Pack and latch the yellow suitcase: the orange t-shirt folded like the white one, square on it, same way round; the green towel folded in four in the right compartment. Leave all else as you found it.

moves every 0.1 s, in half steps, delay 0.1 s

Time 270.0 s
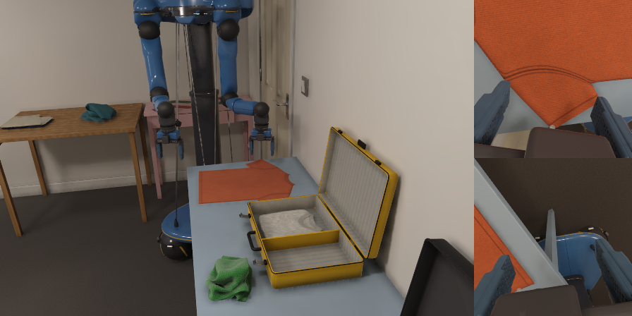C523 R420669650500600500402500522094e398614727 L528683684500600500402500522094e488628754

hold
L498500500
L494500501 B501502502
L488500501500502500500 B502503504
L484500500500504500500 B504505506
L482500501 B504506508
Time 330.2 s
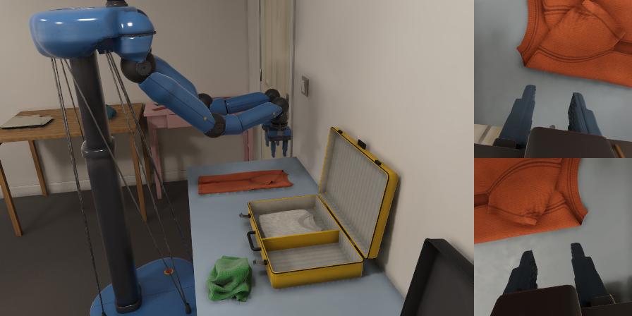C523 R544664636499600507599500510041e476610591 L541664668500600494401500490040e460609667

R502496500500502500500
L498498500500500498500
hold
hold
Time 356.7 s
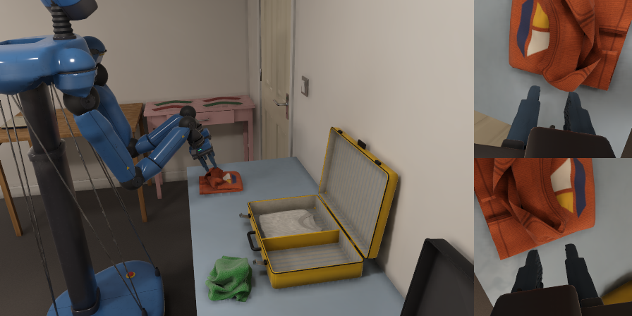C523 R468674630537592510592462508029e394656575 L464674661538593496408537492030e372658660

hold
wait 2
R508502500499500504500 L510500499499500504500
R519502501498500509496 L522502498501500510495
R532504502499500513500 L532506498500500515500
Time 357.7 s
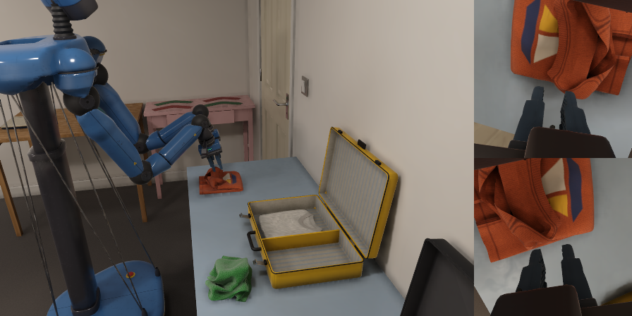C523 R476676630524597509597475508022e404652580 L473676661524597495403524492022e386652660

R530514503499500519494 L531514500499500519497
R526516504499500519500 L529516499499500519500
R525518502498500517500 L527518499498500517500
R523518502498500517500 L525518500498500517500
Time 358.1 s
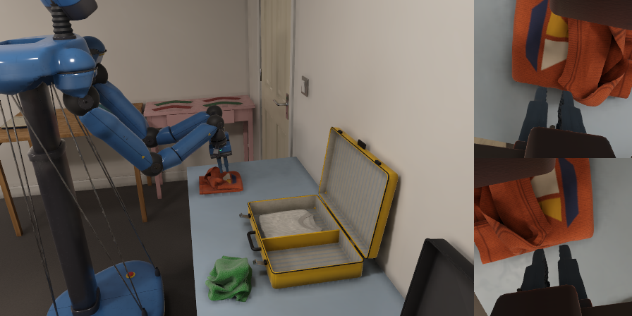C523 R483679631509599508599490509016e414645584 L480679660510599494401510492016e398645661

R521518503499500519497 L523520500499500519497
R521526503499500519500 L521526501499500519500
R521534501499500519500 L519534503499500519500
R516538500499500519500 L517538502499500519500
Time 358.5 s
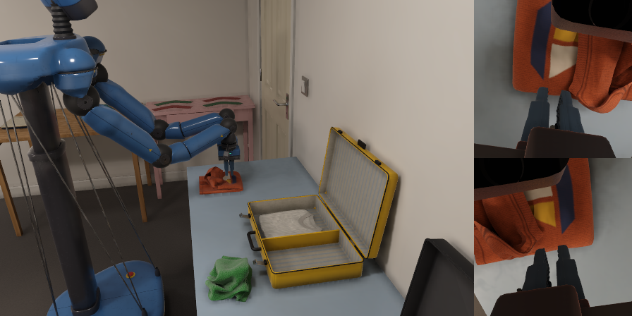C523 R488685632495600506600505509013e424637587 L485685661495600493400495492013e409636661

R513536503499500519500 L513536501499500519500
R506528500500500516500 L504528501500500515500
R498518499501502510500 L496518501501500510500
R481510497 L481510499
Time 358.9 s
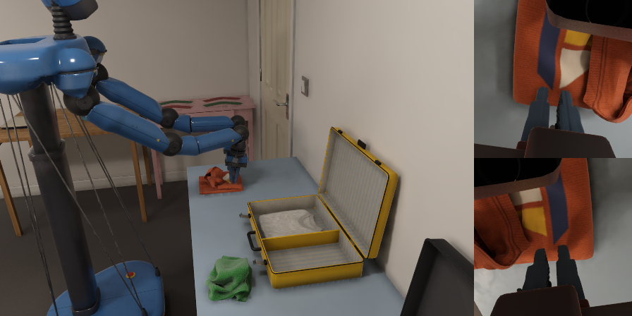C523 R491692632480598505598519509013e433627590 L488692661482598492402481492013e420623662

R467504498500500498500 L468504496500500498500
R456504497501500496500 L455504495500500494500
R451502496500500494500 L450504496500500494500
R451504496500500494500 L451504496501500496497
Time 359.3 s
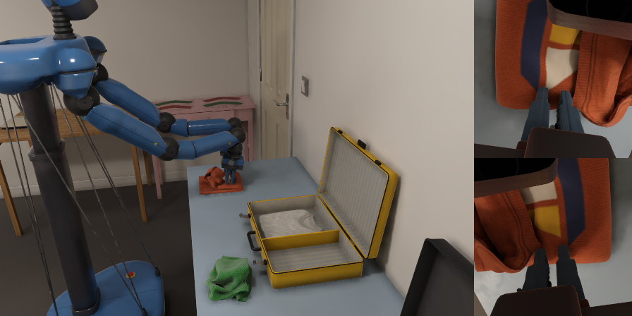C523 R485694632480598506598519508013e427634587 L482694660482598492402481492013e413631662

R458504496500500494500 L458504496500500494500
R462504495500500492500 L462504497500500492500
R462502497500500492500 L462502497500500492496
R462502497500498492500 L460500498500500492500
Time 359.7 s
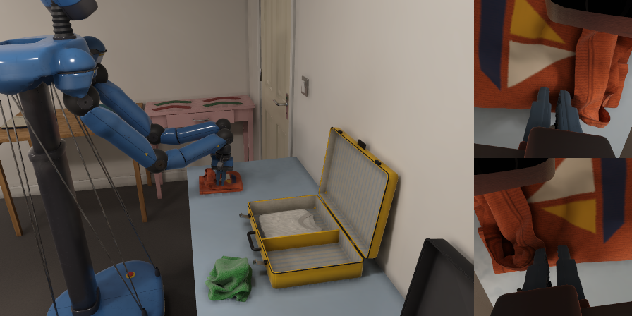C523 R475695631486599506599513508013e416644584 L473695660487599492401487492010e400643661

R462502497501500489500 L462502497502500491504
R462502497501500489500 L464504497501500489500
R464502497500500492500 L464502497499500490500
R464504497499500490500 L462504497499500490500
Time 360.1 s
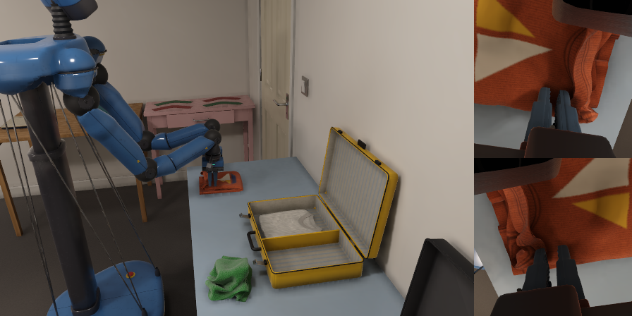C523 R467695630494600507600505508013e406651580 L464695659495600493401494492012e389651660

R464506497501500489500 L464506497501500489500
R464506497501500489500 L464506497501500489500
R464506497501500487500 L464506497501500489500
R464506497501500487500 L464506497501500487500
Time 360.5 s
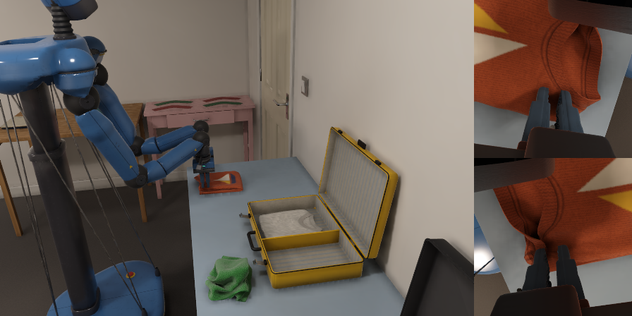C523 R459696629502600507600497508013e397655575 L456696658503600493400503492012e377657659

R465506499501500489500 L464506497501500487500
R464504497501500489500 L462504497501500489500
R460502498499500490500 L462502497500500492500
R458500496500500492500 L458500496500500492500
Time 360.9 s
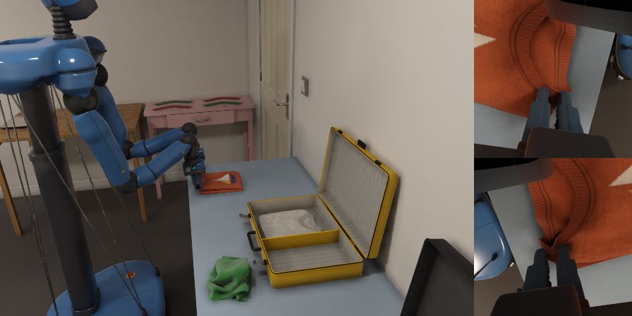C523 R451698629511599508599488508013e388659570 L448697658513599495401512492012e363660659

R458498496500500494500 L458498496500500494503
R468496498501500496500 L468496498501500496500
R483492498501500496506 L483494498501500496507
R494486500 L496486499501500496500
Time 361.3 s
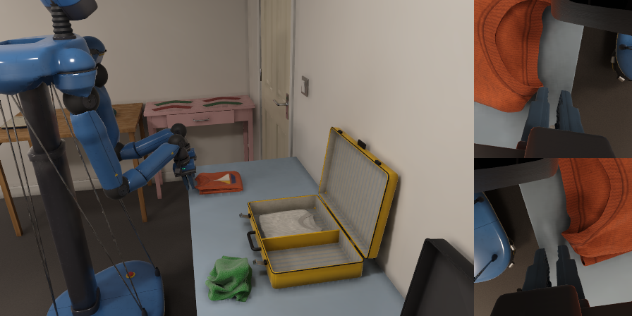C523 R442697628517598508598482508013e381661565 L440697657518598495402517492015e353662659

R498478500499500496511 L500478500499500496504
R500468500501500496500 L500468500499500496500
R500460500501500496504 L498460500501500496505
R500452500499500496500 L500450500501500496500
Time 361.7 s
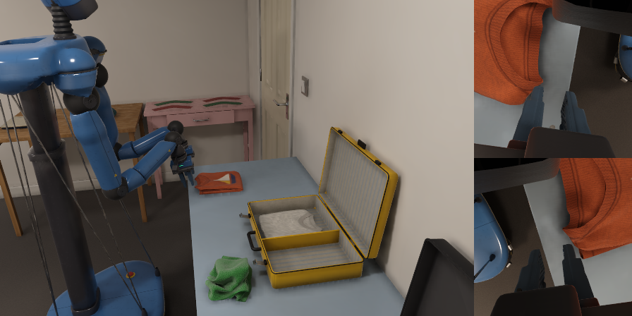C523 R441692628520598509597479508024e380661565 L439692657521598495403521492023e351662659

R500448500499500496500 L500448500501500496500
R502456501501500496500 L502456500
R500468502 L502468500500500498500
R500484500 L500484500
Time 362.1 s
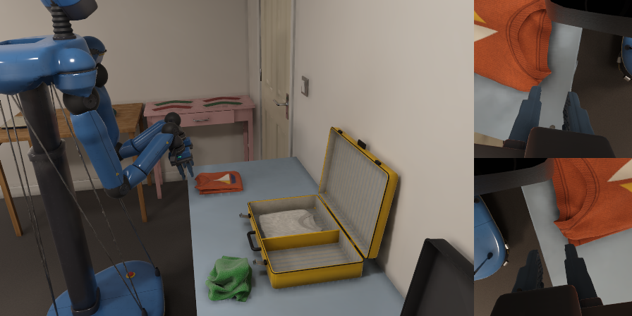C523 R441682628523597509597476508028e382660567 L439682657524597495403524492028e354662659

R500496498500500500503 L500496500500500500503
L500500500
R500500500
hold
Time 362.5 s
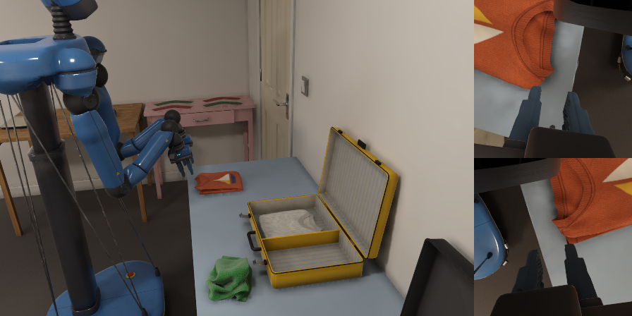C523 R441680628524597509597476508028e382660568 L439680657525597495403524492028e355662659

hold
hold
hold
R509496504500508502503 L502498508500500502500
R518492508501516506510 L504494515499500502505
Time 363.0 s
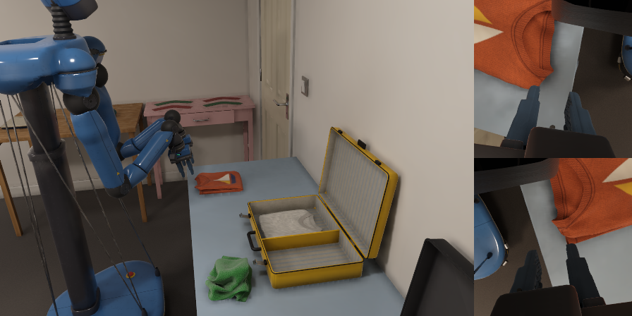C523 R441680628524597509597476508031e382660568 L439680657525597495403524492031e355662659

R528492511502524508500 L508492525499500504500
R535492514502530510507 L512492530500500506508
R535492514505532511500 L514494530
R532494512504530509500 L509498518500500502500
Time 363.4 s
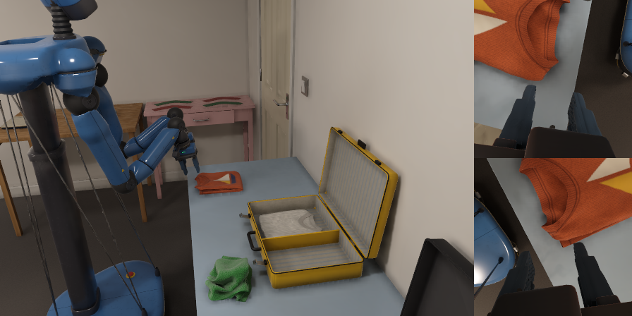C523 R447678630519598507598481491048e388658574 L441678662521598495403521492039e359661660

R518496506501518506500
R504496501
L500498498
hold
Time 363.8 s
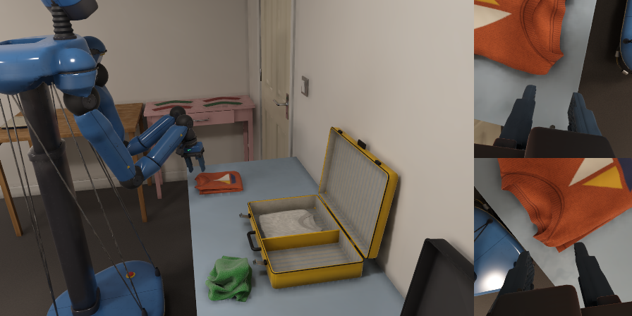C523 R452678632515599506596486476048e393656577 L442678664520598495402520492039e361661660

R500500500500500500540
R500502500500500500540
R500500500500500500540
R500500500500500500540
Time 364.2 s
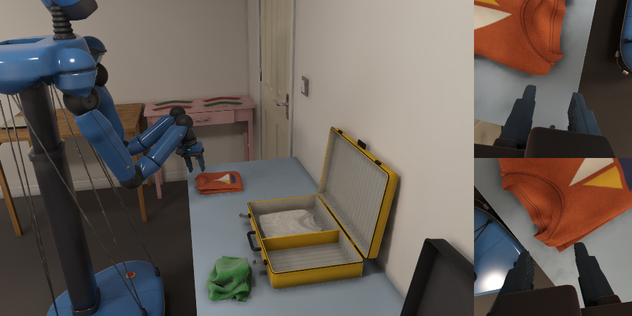C523 R451678632516599506596486476053e393656577 L442678664521598495402520492039e361661660

R500500500500500500527
hold
R500500500
R500502500
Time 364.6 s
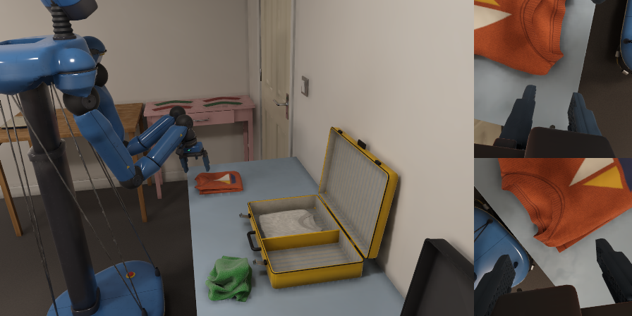C523 R451678632515599506596486476094e393656577 L442678664521598495402520492039e361661660

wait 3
R500500500
hold
hold
R500502500
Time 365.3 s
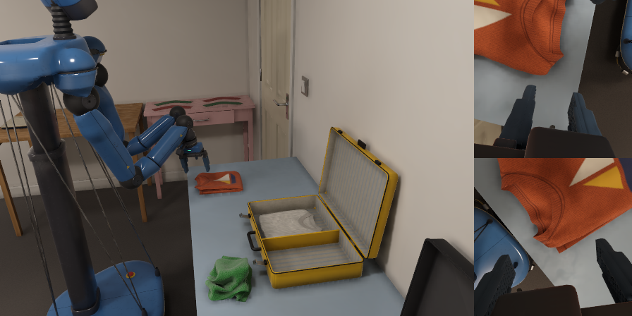C523 R452678632515599506596486476094e393656577 L442678664521598495402520492039e361661660

hold
hold
hold
R507500504502508501500 L504502507
R517502508503516503500 L510506516500500502505
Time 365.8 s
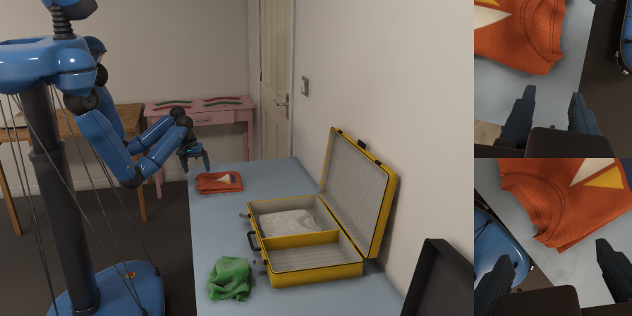C523 R452679632515599506596486476094e393656577 L442678664521598495402520492039e361661660

R524506512504524507500 L519510524
R529508515504532509500 L524512529499500502508
R529508517504534509500 L524512529499500504500
R527508516504532509500 L524508529501500504503
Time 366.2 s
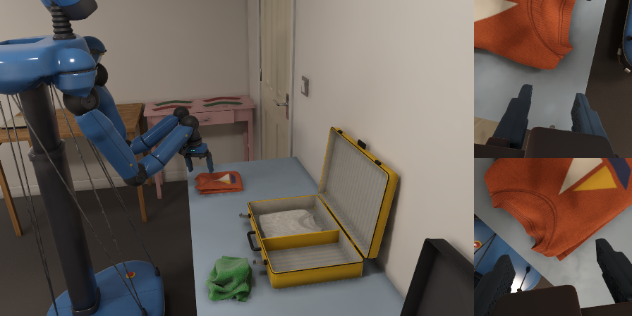C523 R456680635512599506591492459094e397654580 L445680669519598495402519492047e364660661

R524508514504532507500 L526508528500500502500
R524508514502534508500 L527506526499500502500
R524508514502534508500 L527504526499500504500
R524508514501534504500 L529502526501500504505
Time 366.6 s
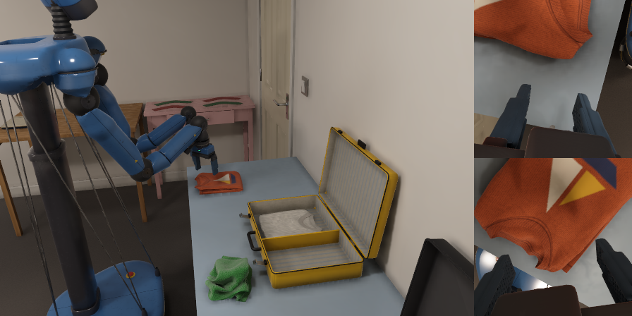C523 R462682638507600506577499437094e403651584 L451682675516598494402516492050e371658664

R522508515499534504500 L529502524501500504500
R523506517497534505500 L529502524500500506500
R522506515497534503500 L531502523500500506500
R520508513499534502500 L533502523499500504504
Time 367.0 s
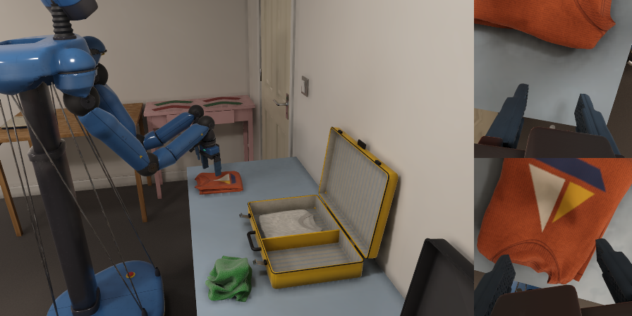C523 R468684642504600504558501418094e408647588 L458683681512599494401512492055e379655667

R518510514499534504500 L532502521499500504500
R516510513499534504500 L532500521501500504503
R513514509499534502500 L535500522501500506500
R510518506499532502500 L537500524500500506503
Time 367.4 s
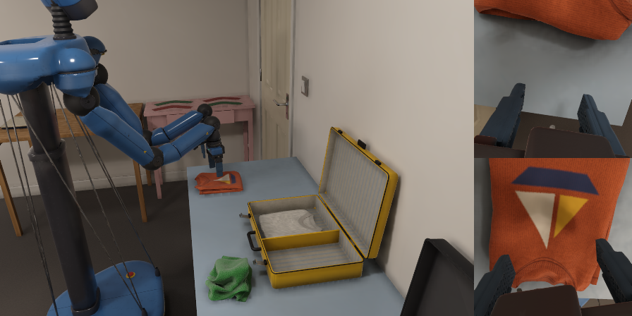C523 R472686645501600501534501406094e412643591 L465684686508599493401508492062e387651670

R505532505499528502500 L541498524500500506500
R505546503500522500500 L543498522500500506500
R502546501500514500500 L535500516500500506500
R500536500500510500500 L523500511501500504500
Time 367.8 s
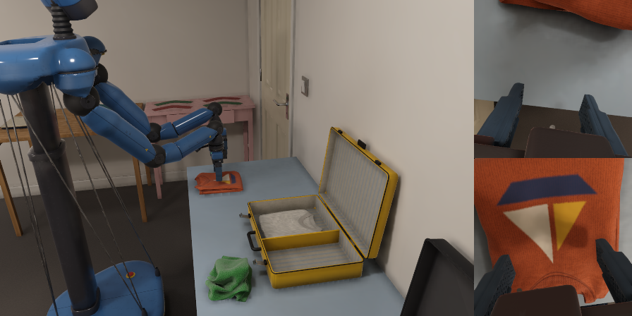C523 R474693646500600500513500401094e414641592 L474684691503600493400502492065e398644674

R498518500 L510498506500500502500
hold
hold
R500500500
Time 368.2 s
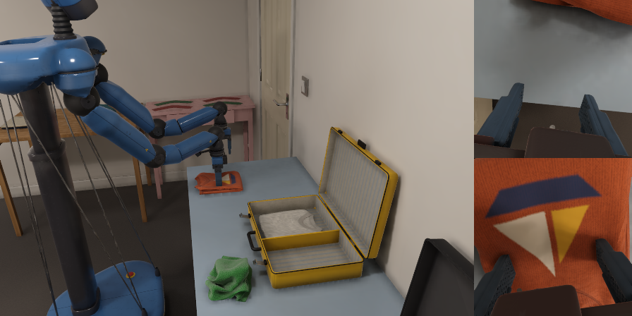C523 R474698646500600500508500400094e414641592 L477684693500600493400500492065e402640675

hold
hold
hold
R500502498
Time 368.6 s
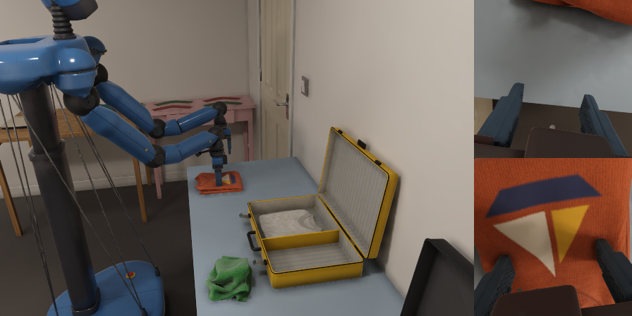C523 R474698646500600500509500400094e414641592 L477684693500600493400500492065e402641675

hold
hold
R500500500
R500502500
hold
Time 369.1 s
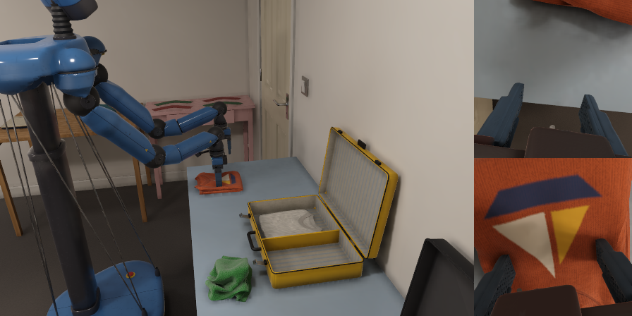C523 R474699646500600500509500400094e414641592 L477684693500600493400500492065e402641675

hold
R500500500
R500502500
hold
hold
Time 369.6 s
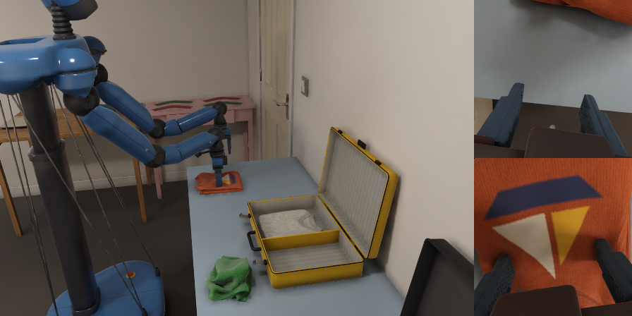C523 R474699646500600500509500400094e414641592 L477684693500600493400500492065e402641675

hold
hold
hold
R498502500
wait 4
R500502500
R500502500500494500500
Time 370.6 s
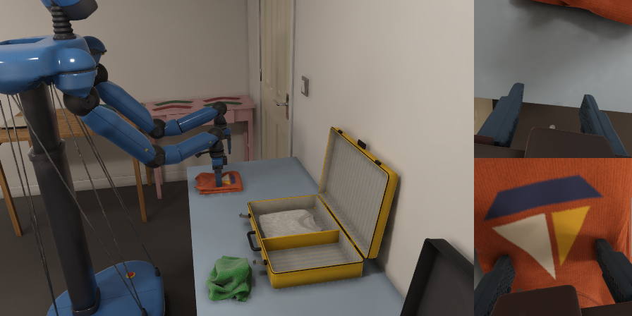C523 R474700646500600500509500400094e414641592 L477684693500600493400500492065e402641675

R500500500500486500500
R500500498500480500500
R500502498500476500500
R500502500500476500500
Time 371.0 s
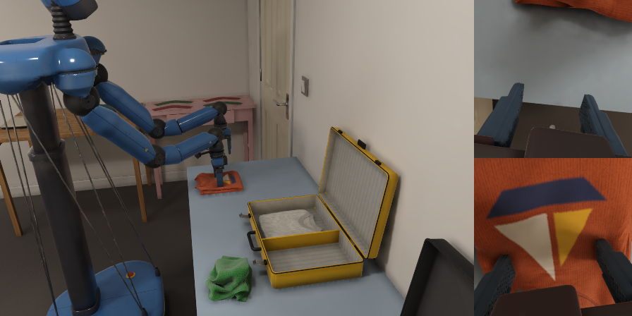C523 R474700646500600500520500402094e414641592 L477684693500600493400500492065e402641675

R500502500500478500500
R500502500500478500500
R500502500500478500500
R500500500500478500500
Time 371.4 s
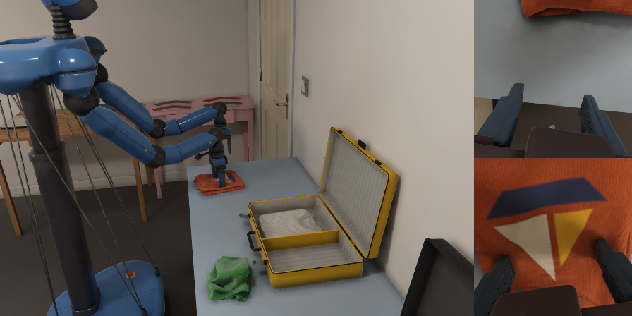C523 R474700646500600501537500407094e414641592 L477684693500600493400500492065e402641675

R500500500500476500500
R500502500498482500500
hold
hold
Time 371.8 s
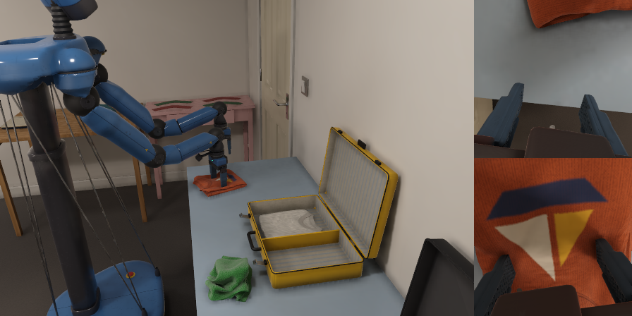C523 R474700646500600500550500413094e414641593 L477684693500600493400500492065e402641675

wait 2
R498502499
R498504499
R500504500500490500500
R500502500500478500500
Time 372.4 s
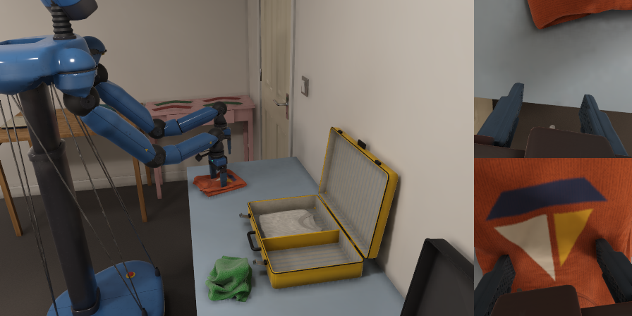C523 R474700646500600500551500414094e414641593 L477684693500600493400500492065e402641675

R500502500500472500500
R500504498500470500500
R500502498500468500500
R500502500500468500500
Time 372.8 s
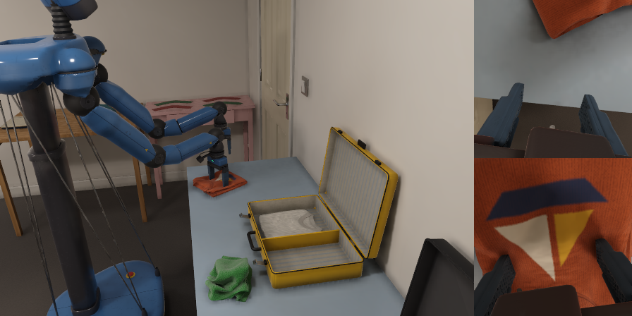C523 R474700646500600500568500426094e414641592 L477684693500600493400500492065e402641675

R500502500500470500500
R500502500500470500500
R498502499500470500500
R500502498500470500500
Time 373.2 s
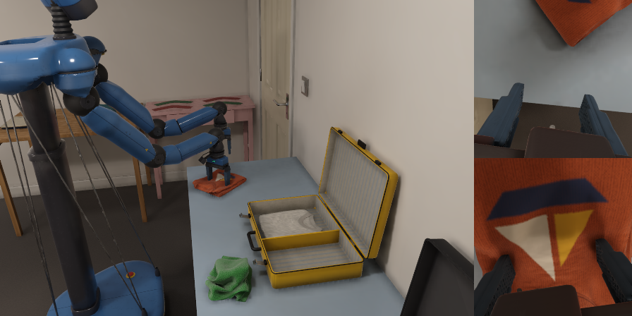C523 R474700646500600501583500444094e414641592 L477684693500600493400500492065e402641675

R500502500500468500500
R500502500500468498500
R500502500500470498500
R500502500500470500500
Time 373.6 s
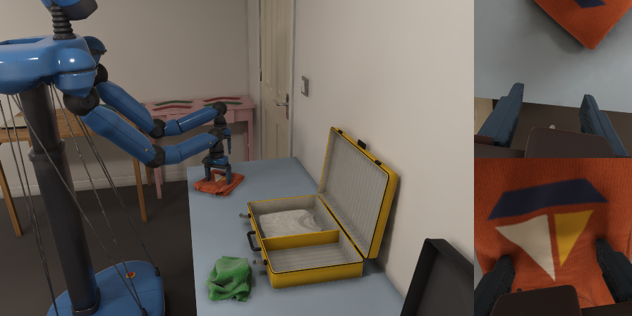C523 R474700646500600501593500464094e414641592 L477684693500600493400500492065e402641675

R500502500500468500500
R500502498500470500500
R500500498500470500500
R500502500498470500500
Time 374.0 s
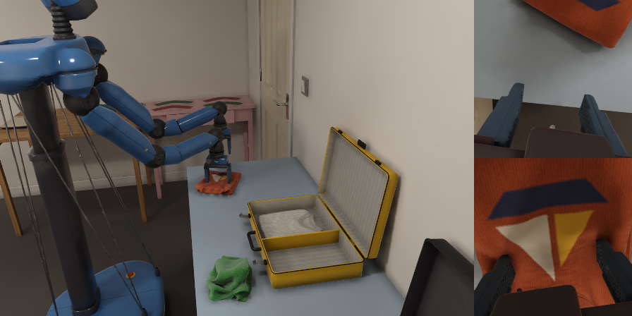C523 R474700646500600501599500486094e414641592 L477684693500600493400500492065e402641675

R500502500498468500500
R500500500500468500500
R500502500501470498500
R500502498500470498500
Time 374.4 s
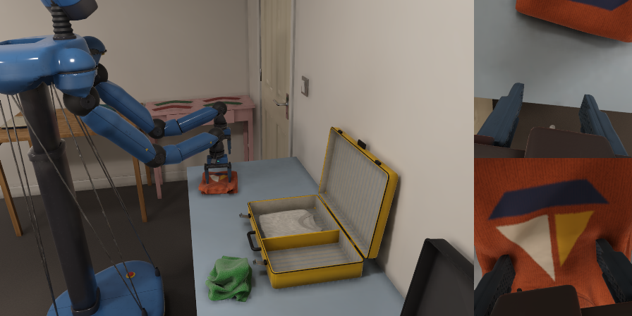C523 R474700646500600500600500510094e414641593 L477684693500600493400500492065e402641675

R500502498500470500500
R500502500500470500500
R500502500500470500500
R500500500500468500500
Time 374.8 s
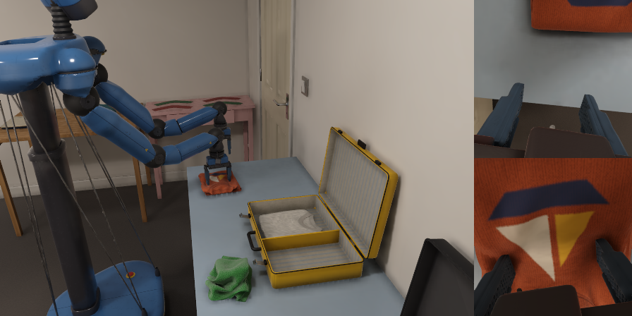C523 R474700646500600500595500532094e414641592 L477684693500600493400500492065e402641675

R500502500500468500500
R500502500500470500500
R500500500500470500500
R500500498500470500500
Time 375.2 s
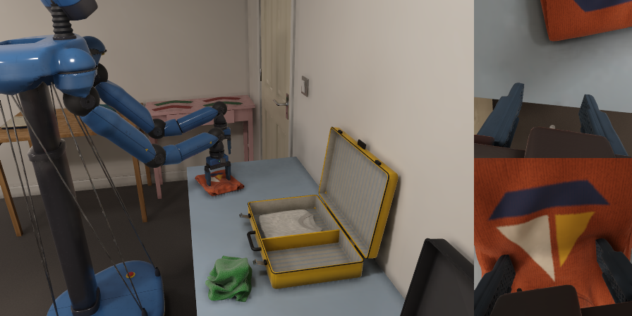C523 R474700646500600500585500553094e414641593 L477684693500600493400500492065e402641675

R500502498500470500500
R500502500500470500500
R500500500500470498500
R500500500500470498500
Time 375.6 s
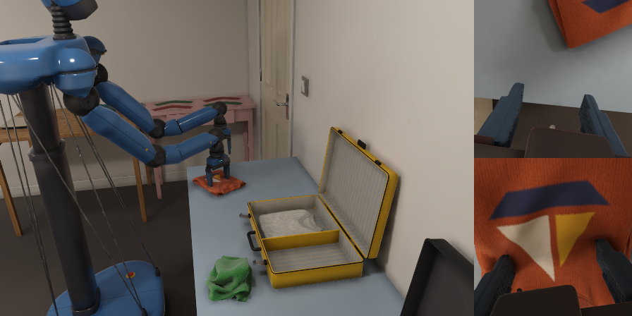C523 R474700646500600500571500571094e414641593 L477684693500600493400500492065e402641675

R500502500500468500500
R500502500500470500500
R500502500500470500500
R500502500502470500500
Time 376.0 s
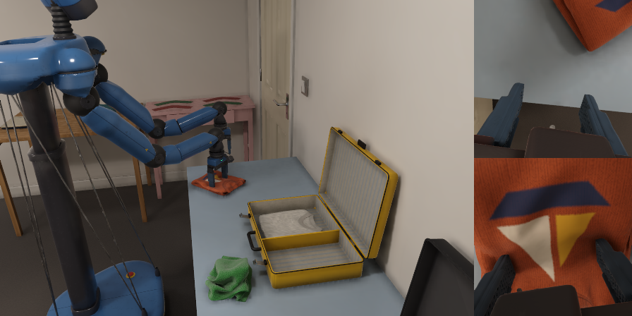C523 R474700646500600500552500585094e414641593 L477684693500600493400500492065e402641675

R500502500502470500500
R500502500500470500500
R500502500500470500500
R500502500500470500500
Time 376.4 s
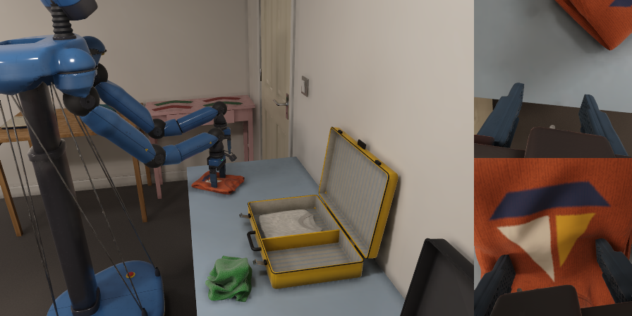C523 R474700646500600500531500595094e414641592 L477684693500600493400500492065e402641675

R500502500500470500500
R500502500500470500500
R500500500500470500500
R500500500500470500500
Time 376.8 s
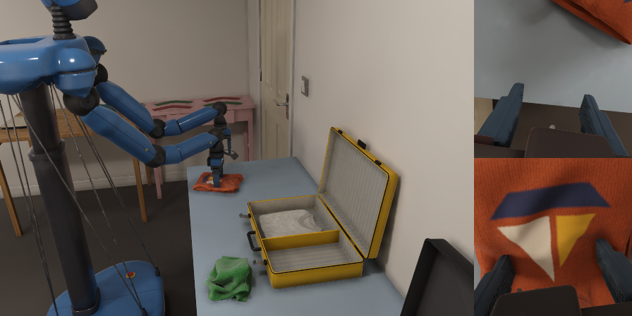C523 R474700646500600500508500600094e414641593 L477684693500600493400500492065e402641675

R500502500500470500500
R500502500502470500500
R500500500502480500500
R500502500500492500500
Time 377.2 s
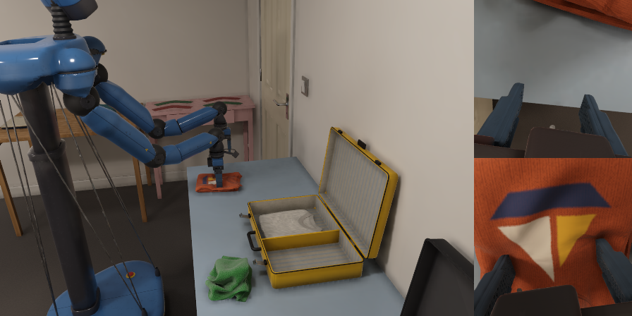C523 R474700646500600500486500599094e414641593 L477684693500600493400500492065e402641675

R500502500
hold
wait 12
R500482500500502500500 L502500500500498500500
R500464498500506500500 L503500497
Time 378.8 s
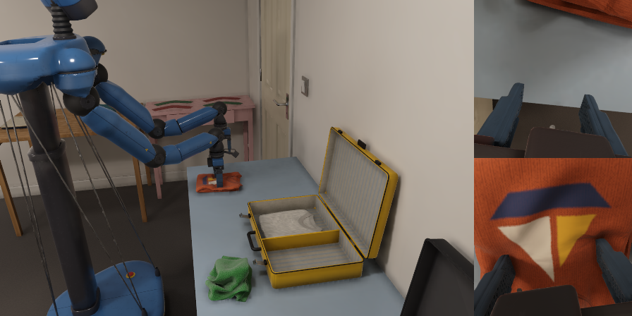C523 R474700646500600500485500599094e414641593 L477684693500600493400500492065e402641675

R500454500500510500500 L502498493500498500500
R500452498500514500497 L502498491501496498500
R501462498500522500500 L501500489
R505478495500530500495 L501500489500498500500
